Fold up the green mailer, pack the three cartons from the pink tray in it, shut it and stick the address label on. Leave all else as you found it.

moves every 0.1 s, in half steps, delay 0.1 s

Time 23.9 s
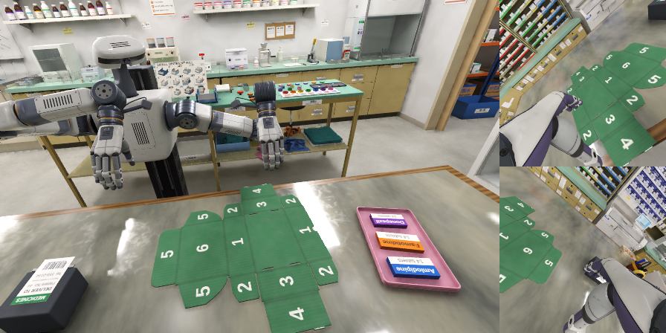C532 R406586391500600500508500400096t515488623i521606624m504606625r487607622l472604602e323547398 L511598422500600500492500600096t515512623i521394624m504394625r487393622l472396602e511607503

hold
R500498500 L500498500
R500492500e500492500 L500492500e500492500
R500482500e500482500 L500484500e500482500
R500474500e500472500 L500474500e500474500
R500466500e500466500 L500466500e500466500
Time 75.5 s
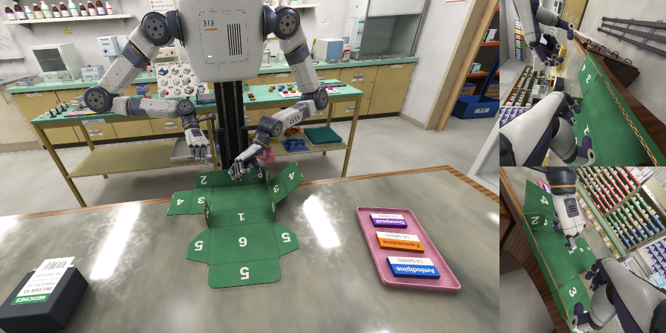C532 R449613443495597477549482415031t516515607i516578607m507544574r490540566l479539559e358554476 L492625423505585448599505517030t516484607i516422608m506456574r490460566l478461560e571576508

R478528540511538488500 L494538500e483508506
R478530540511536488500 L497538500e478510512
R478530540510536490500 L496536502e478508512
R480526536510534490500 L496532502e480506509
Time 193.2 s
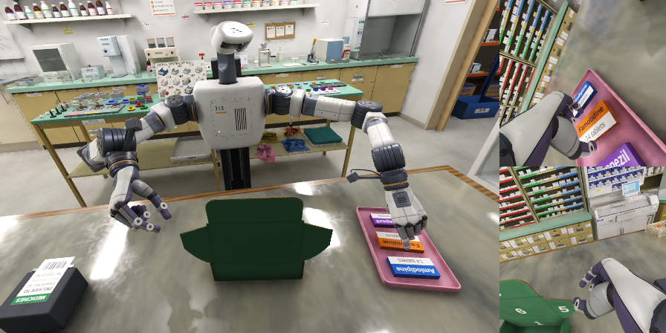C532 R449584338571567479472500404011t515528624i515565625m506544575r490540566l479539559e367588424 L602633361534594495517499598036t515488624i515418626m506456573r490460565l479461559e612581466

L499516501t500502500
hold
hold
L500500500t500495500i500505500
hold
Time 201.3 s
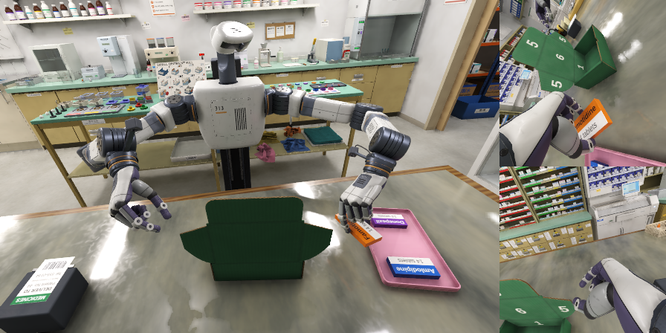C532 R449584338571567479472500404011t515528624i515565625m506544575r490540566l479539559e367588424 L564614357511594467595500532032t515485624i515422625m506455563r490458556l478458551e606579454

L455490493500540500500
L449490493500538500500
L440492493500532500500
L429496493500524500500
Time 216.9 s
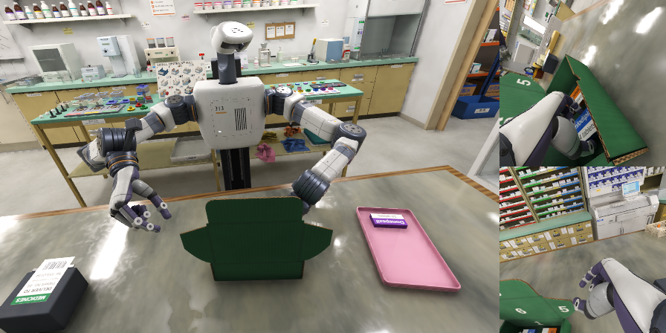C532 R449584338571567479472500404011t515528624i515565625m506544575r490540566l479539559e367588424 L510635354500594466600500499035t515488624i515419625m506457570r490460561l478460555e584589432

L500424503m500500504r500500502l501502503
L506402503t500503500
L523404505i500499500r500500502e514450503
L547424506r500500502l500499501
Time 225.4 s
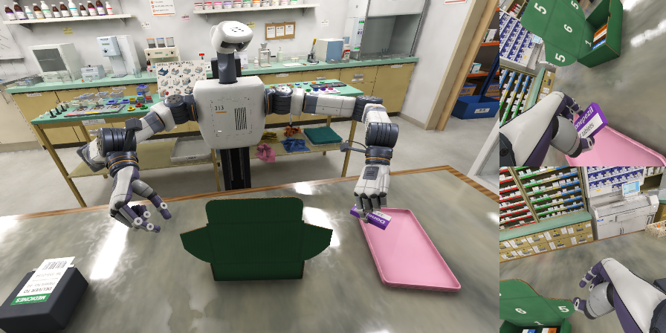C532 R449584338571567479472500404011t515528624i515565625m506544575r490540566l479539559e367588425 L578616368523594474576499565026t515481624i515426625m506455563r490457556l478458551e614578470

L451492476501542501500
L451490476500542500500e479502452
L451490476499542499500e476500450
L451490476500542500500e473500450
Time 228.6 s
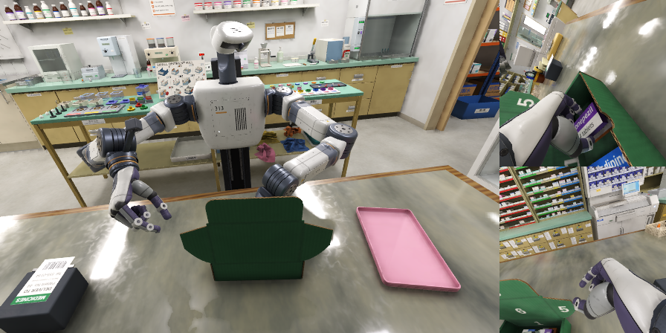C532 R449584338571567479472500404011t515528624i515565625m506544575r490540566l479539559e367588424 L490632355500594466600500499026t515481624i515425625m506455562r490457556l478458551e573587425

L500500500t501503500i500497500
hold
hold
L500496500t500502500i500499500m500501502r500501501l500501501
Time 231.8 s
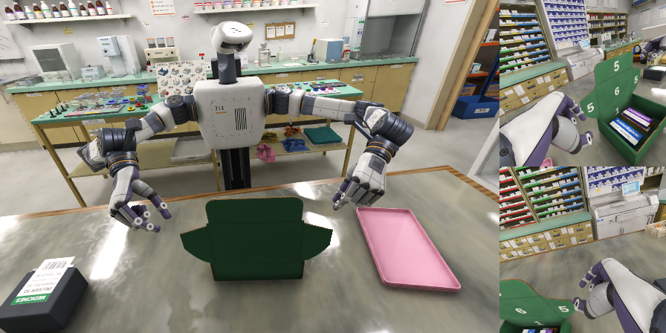C532 R449584338571567479472500404011t515528624i515565625m506544575r490540566l479539559e367589424 L551592355445583493523523595013t516473624i516434625m506457574r490460566l479461559e608575457

R506504497 L508488466516470521500t500497499i500504499m500500499r500500499
R506506497 L499490458516468521500t500502501i500498501m500500501r499500500
R506508497500498500500 L490490452516470521500t500497500i500503500m500500499r500500499
R508510497 L488492449515470519500t500500501i500499501m500500501r500500501
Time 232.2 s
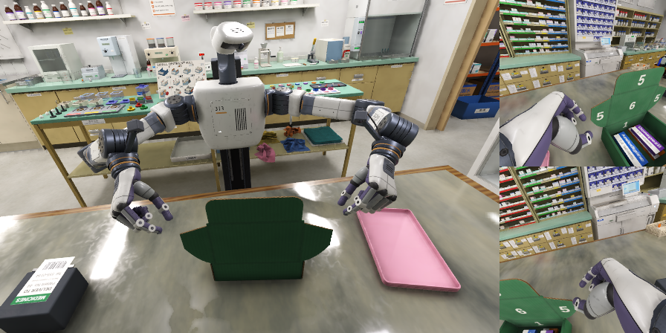C532 R450585338571567479472500404011t515528624i515565625m506544575r490540566l479539559e368589424 L552589348436576490503515599012t515473624i515435625m506457574r490460566l479461559e607574455

R508508497 L486494451516470518500t500496499i500504499m500499500r500499500
R508508497 L488492452516470518500t500500501i500499500r500500501
R506506497 L488494461513476515500
L492494473507484510500t500501500
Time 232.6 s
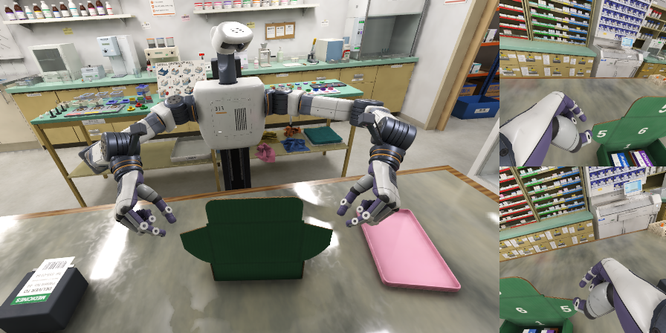C532 R452587337571567480473500404011t515528624i515565625m506544575r490540566l479539559e369590423 L548588337429568484480502598011t515471625i515435625m506456574r490460566l479461559e601572447

R501502499 L497496486503490506500
hold
hold
hold
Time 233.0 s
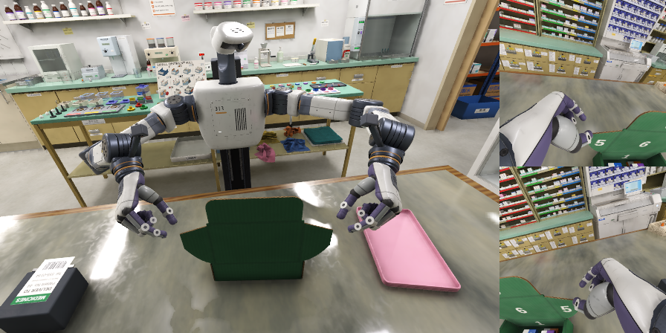C532 R452587337571567479473500404011t515528624i515565625m506544575r490540566l479539559e369590423 L548587336428567482476500597011t515471624i515435625m506456574r490460566l479461559e601571446

R510510501t500501500 L489510503
R523520502t500506499i500496499m500500498 L477522503t500496499i500504499m500500499r500500499l500499499
R540534505t500502500i500498500m500500499 L462536505t500498500i500502500m500501500l500499500e499500499
R548540505500502500500t500504499i500497499 L455542507500498500500t500497500i500503500e498500496
R544538506t500500501i500499501m500500501 L456538508t500500501i500501501m500500501l500500501
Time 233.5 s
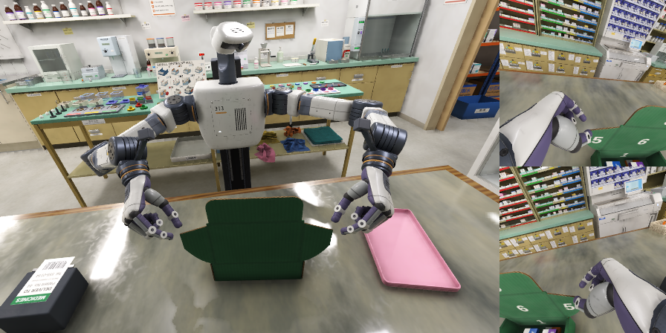C532 R457592338571567480473500404007t515531624i515563625m506544574r490540566l479539559e372593422 L543592336428567482476500597007t515469624i516437625m506457574r490460566l479461559e601571446

R534530505t500503499i500498499m499500500 L466530506500498500500t500499500i500502500
R517516502t501507498i501494498m500500498r500500498l500500498 L482514502t500502500i499500500r500500501
Rt500499500i499500500m500500501r500500501l501500500 Lt499500500
R501500501i500502501m500500501r500500501l500500501 Li500499500
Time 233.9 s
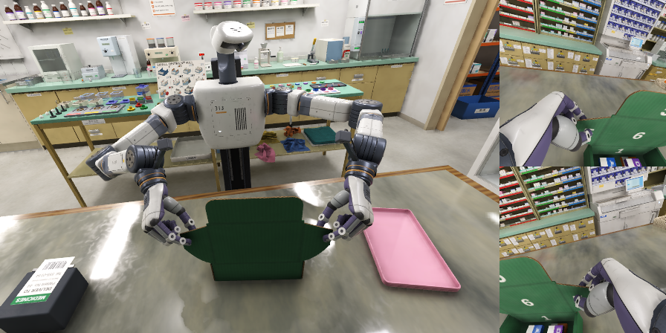C532 R463597338571567479472500404000t515536623i516559624m506544573r490540565l478539558e374595421 L537597337428567481475500597007t515469624i515438625m506456574r490460566l479461560e600573445

Rt500500502i500501502 Lt500496500i501505500
Rt500503501i500497501
Rt500505500i500496500 Lt500496500
Rt500506500i501494500 Lt500497500i500505500
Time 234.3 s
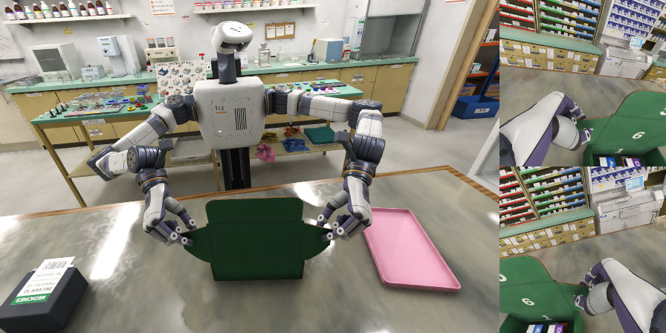C532 R463597338571567479472500404001t515535625i516560626m506543574r490540566l478539560e374595421 L537597337428567481475500597002t515466624i516442625m506456574r490460566l479461560e600573445

Rt500506500i501494500 Lt500497500i500505500
Lt500497500i500505500
Rt500502499i500496499 Lt500497500i501505499
Rt501506497i501494497m500500499r500500499l501500499 Lt500496500
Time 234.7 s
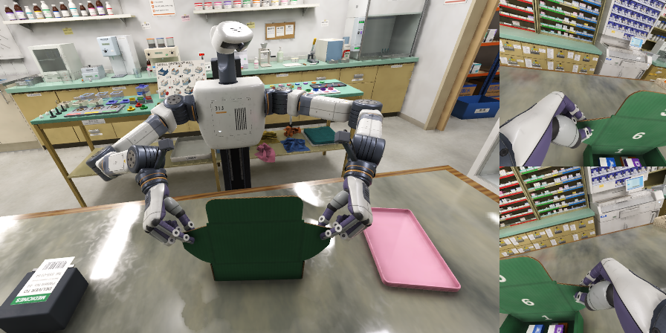C532 R463596338571567479472500404000t515540625i516555626m506543574r490540566l478539560e374595420 L537597337428567481475500597000t515463624i516446626m506456574r490460566l479461560e600572445

Rt501510496i502490496m500500497r500500497l501500497 Lt500501500i500502500
Rt501513496i502489496 Lt501496498i501505498m500500499r500500499l500500499
Rt501512496m500500497r500500497 Lt501492497i502510496m500500497r500500497l500500497
Rt501511496i501489496m500500497r500500497l501500497 Lt501489496i502512495l501500497
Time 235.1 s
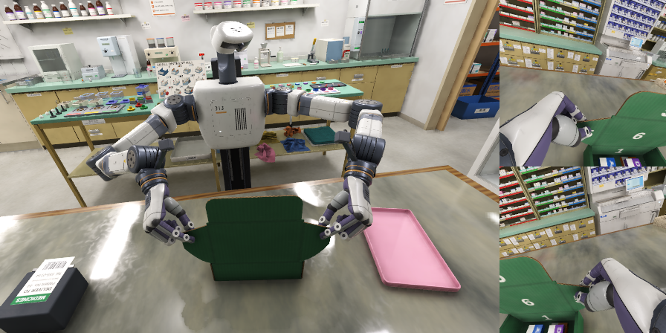C532 R463597338571567479472500404000t515541624i517554626m506544572r490540564l479539557e374595421 L537597337428567481475500597000t515463624i517448625m506456574r490460566l478461559e600572445

R500500500500502500500m500500497r500500497 L500500500500498500500i502510496m500500497r500500497
R500500500500506500500m500500497r500500497 L500500503500494500500m500500497r500500497l501499498
R500500503500510500500m500500497r500500497l500500498 L499500507500486500500m500500497r500500497l501500498
R500500506500518500500 L496500513500476500500i501510496m500500497r500500497l500500498
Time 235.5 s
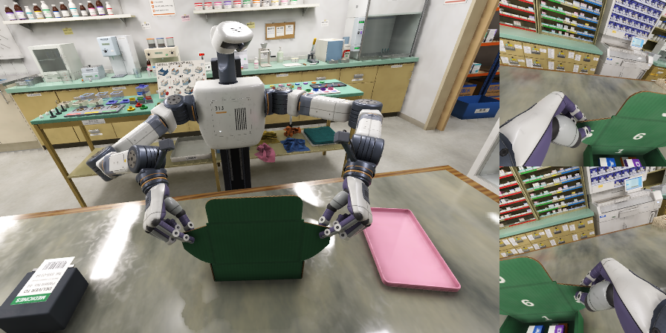C532 R463597338571567477469500405000t515541624i516554626m506544568r490540560l479539555e375595420 L537597337429567480472500596000t515462624i518449625m506456570r490460562l479460556e601572446

R502500510500526500500m500500497r500501497l500501498 L492500517501468499500m500500497r500500497l500500498
R503500511500532500500 L489500520501462499500
R506500514500532500500m500500497 L486500520500460500500m500500497r500499497l500499498
R510500513500534500500t503510497m500501498r499501499l500501499e528500482 L482502522499460501500
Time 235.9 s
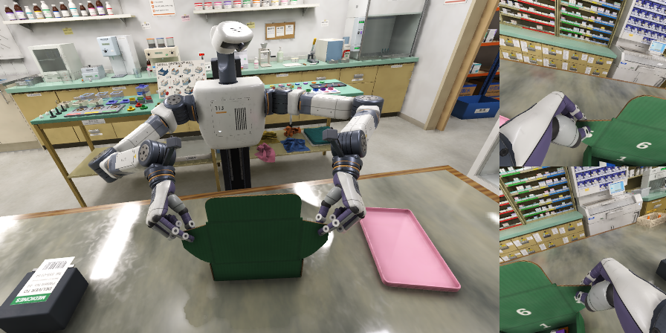C532 R463597340566567465453500412000t514541624i516554626m506544565r491541557l479540552e378597419 L536597340435568465452500588000t514461623i517448625m507456567r491460559l479460554e602569448

R513500512500534500500 L478502520500460500500t503491497m500500497l500499498
R517500514500534500500 L471502519500460500500e480494475
R521500512500532500500m500500499r500502499l500501499e549504475 L465502516500460500500t504493498m500499498r499499499l500499499e472494462
R526500511500532500500e559500473 L458500515500460500500
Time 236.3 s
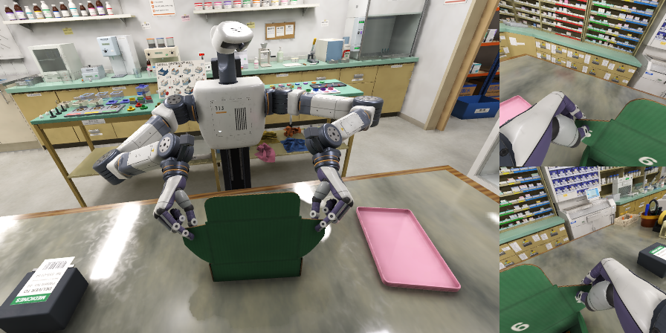C532 R464597341556567451434500425000t513543623i516556626m506545563r490541557l479541552e385598414 L534597343448567448430500571000t513458622i517446626m507456564r491459557l478459552e599569445

R531500508500530500500t505506498e560494475 L454500514501462501500t505496499r499498499
R534504505500530500500 L451504511501462501500
R533502504500528500500 L449504510500462500500
R531506505496526499500 L448508511496462499500
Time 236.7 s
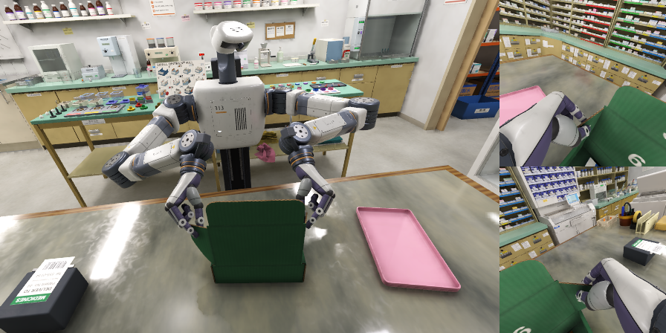C532 R468596342544567440419500441000t514544623i516556626m506545563r490543556l478542551e396597410 L527596346463567435413500549000t517461624i517445626m507455563r490458556l478458551e589569434

R528514508490520499500 L448516514492466500500t499492498
R517524517480512498500 L454528525482476499500
R503534523470504496500 L464536532472486498500
R498540528463500495500e469538523 L478542534465496497500e493560496
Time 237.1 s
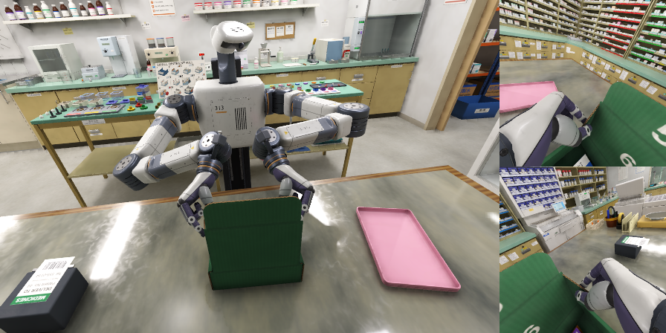C532 R471598344536560428413496452000t517541624i516556626m506545563r490543556l478542551e400601410 L521598349479559422404505529000t518461624i516444626m507455563r490458556l478458551e580572427

R498542528463498495500t500509497i502487495e468540525 L487546531463502495500t497493497i502516494e502576507
R501544525463496495500e474550530 L494546527463504495500e506582514
R498546523462494497500e475564540 L495548523464506494500e506580517
R495552523463492498500e474568547 L498554523464508494500e508578524
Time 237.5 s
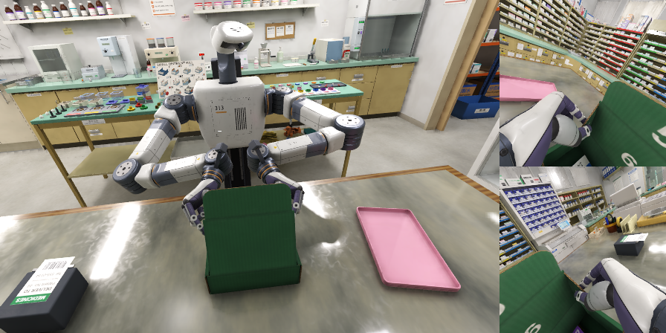C532 R470604350538538416412486454000t517541624i516555626m506545563r490543556l478542551e395610416 L519604355481537409404515526000t517461624i516444626m507455563r490458556l478458551e581586429

R492558523466490501500e471568553 L501560525467510491500e511578529
R492554517475492501500e479560551 L502556521476508493500e509570531
R492542511484496502500e487548543 L505542513487504496500e506558528
R494514500496498502500t499511496e493522521 L501514501e505540521
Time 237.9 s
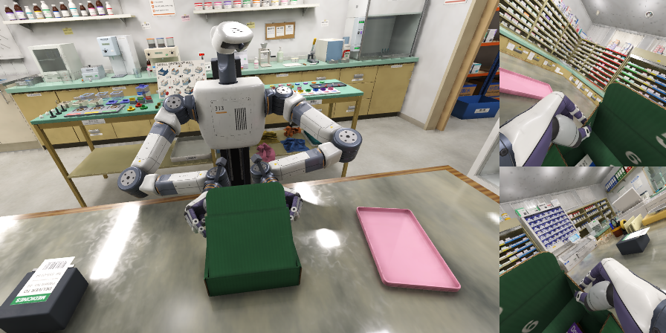C532 R468612354542519411414476454000t517540624i516555625m506545563r490543556l478542551e391622425 L520612359478519404406524526000t516462624i516446626m507455563r490458556l478458551e583600435

R497488492504498501500t499508497i501491497 L501490493504502498500t499493498i502510496e505524515
R500482492t500503499i501497499 L500484492t500498499i500503499
Rt500499500i500501500 Lt501501500i500498500
Rt500497500i500503500 Lt501503500i500496500
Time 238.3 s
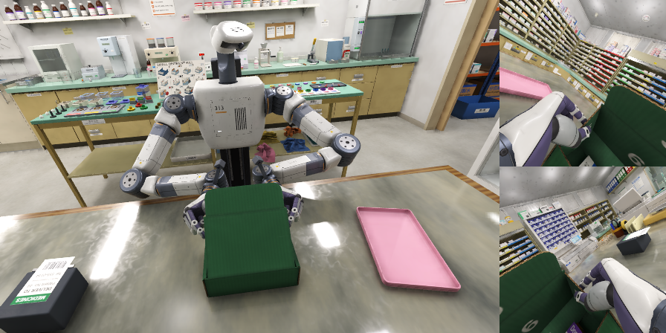C532 R468611353542520412415476454000t517540624i516556626m506545563r490543556l478542551e391621425 L520611359478519405407524527000t516463624i516446626m507455563r490458556l478458551e584603437

Rt499495500i499504500 Lt500505500i499495500
Rt499487500i499512499m500499505r500500503l500498504 Lt499512500i498485499m500501505r500500503l501502502
Rt499489500i499513499m500499504r500499504l500499503 Lt499509501i499485499m500501504r500501504l501503503
Rt499492500i499510499m500499508r500498507l501498506 Li499490499m500501508r500502507l501502506
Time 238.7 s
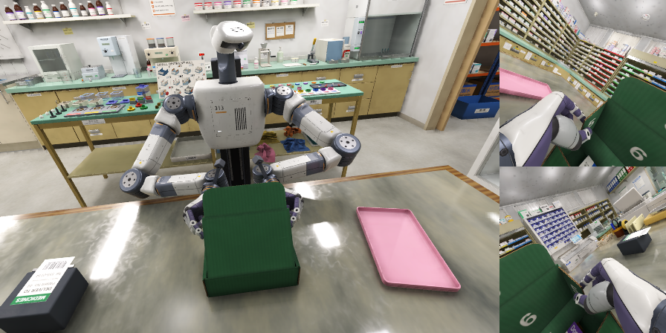C532 R468611353543520412415476453007t516531625i515564625m506544565r490543558l478541553e391621425 L520611359477520405407524527010t516470624i515436625m507456565r490458558l479459552e584602437

Ri499502500l500500503 Li500499500m500500504r500500504l500501505
Ri500498500m500501504r500500503l500500503 Lt500501500m500500506r500500504
R499500501m500500504r500499503l501499503 L499500501m500501503r500500502l500500502
R497500514m500500502r500500502l501499503 L497500514m500500503r500500502l500500502e500516508
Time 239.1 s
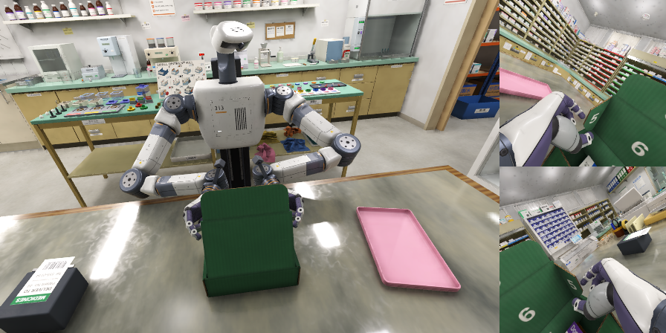C532 R468611353543520412415476453015t515526624i515570625m506543571r490541563l478540557e391621425 L520611359477520405407524527016t515474625i515430625m507456571r490459563l478461557e584602437

R495500531t500499500m500500502 L498502531t500501500r500500502e503532520
R490496548503498503500m500500501r500500501 L501504548503504500500m500499501r500501501e515538534
R483490553504494507500t500498500i500501500 L505502552503510500500t500503500i500498500r500501501e528532543
R474478536510486513500 L518502534506520500500l501500500e548514557
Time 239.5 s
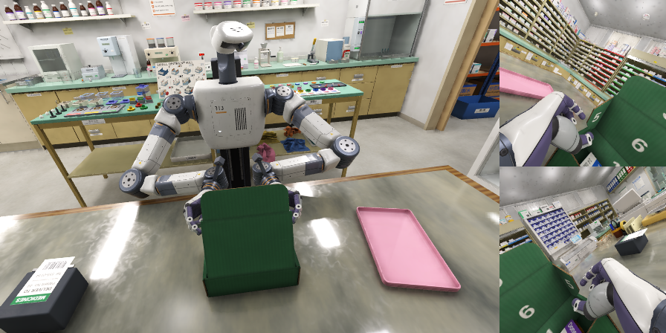C532 R467611360543521412415476452015t515525625i515569625m506543574r490541566l479539559e387622427 L520612365476521405407524529016t515475624i515431625m507456574r490459565l478461559e586609443

R465468514515480519500t500497500i500502500 L530504512507528498500t500504500i500496500e564498569
R460458498517478522500t500498500 L538502495508534497500e574480576
R462458497519478524500t500498500i500502500 L538504492511538497500t500504500i500497500e570472578
R465458497519476524500 L537502491511538497500i500498500e564470575
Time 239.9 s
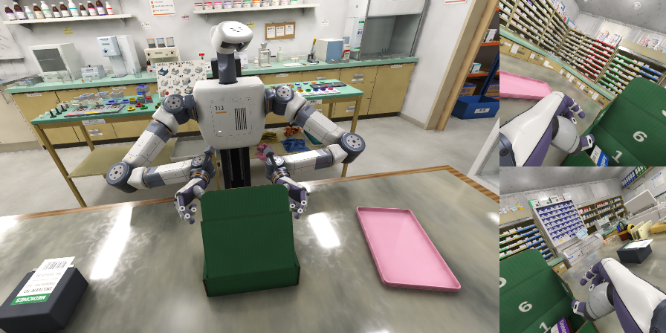C532 R461606363549533420424472441019t515523625i515570625m506543574r490540566l479539560e377614429 L524612368461525411413523544022t515478624i515427625m507456574r490460566l479461559e596608453

R469456495519476524500t500498500i500503500 L534502491510536498500t500504500i500497500e552468567
R476456491519476524500t500498500i500502500 L527504487510534498500e538468550
R487452488519476524500t500497500i500502500 L518504481510532498500t500503500i500497500e528466532
R498454484520476522500 L508506477508528497500e517470514
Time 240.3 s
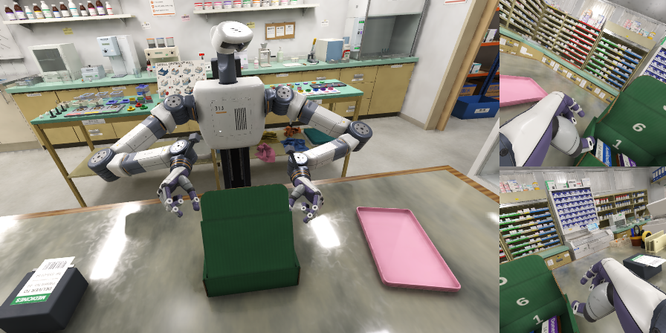C532 R455597362555553436442469425022t515521624i515573625m506543574r490540566l479539560e364598430 L530613366440533427429520568027t515483624i515424625m507456574r490460566l479461559e608600467

R505452483520476522500t500497500i500502500 L502506474507526498500t500503500i500497500
R508452483519476524500 L499508472507526498500t500502500
R508452483519476524500t500497500i500503500 L498506473507526498500t500503500i500497500
R511452483519476524500t500498500 L498506473508524497500
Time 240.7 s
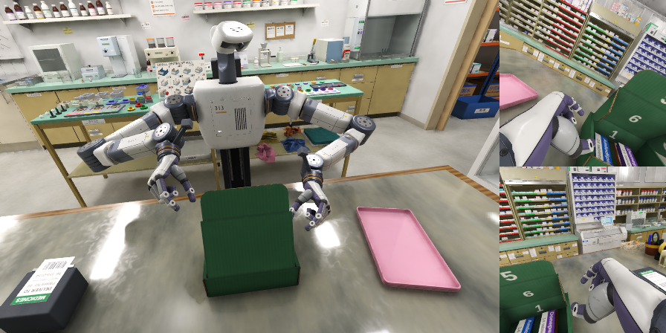C532 R456588360554569453459472413026t515518624i515575625m506543574r490540566l479539560e364587427 L530615361428537441443517580032t515485624i515421625m507456574r490460566l479461559e609596466

R512452481520478525500t500498500i500502500 L495506473508524497500t500503500i500497500
R511452483519478524500 L497506472507524498500i500498500
R512454484517478522500t500498500i500501500 L497506475507524498500
R508464489515482517500t500499500i500501500 L500506480504518498500
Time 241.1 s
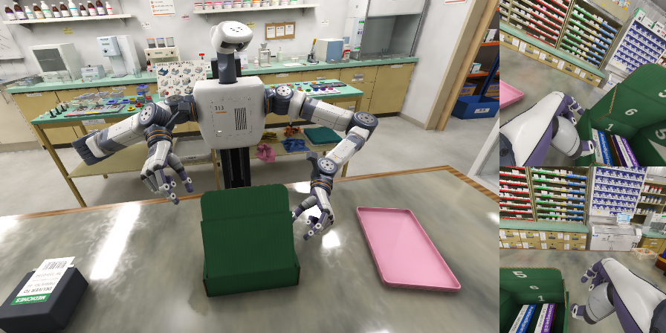C532 R457580357549581469475478406029t515516624i515577625m506543574r490540566l479539560e368580422 L529616357421540454456514589035t515488624i515418625m507456574r490460566l479461559e609592463

R507476493510486513500 L500502486504512498500
R501490496 L498504493503506500500
R501496499
hold
